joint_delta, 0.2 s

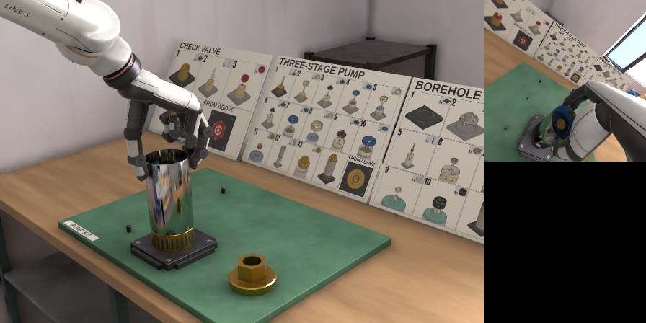R joints -18 -5 122 -38 37 37, 565 131 195, -1 1 -100, 99 -13 -1, 78, tips 20 17 176, 34 116 178, 9 116 178, -14 58 81, -31 59 73. Torso joints 484. Base. Camera -61 -712 594, 65 67 -36, 71 -71 -4

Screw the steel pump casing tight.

R454525473365619698485t502515499i499491499m500492499r500502499l500501499 B500500500
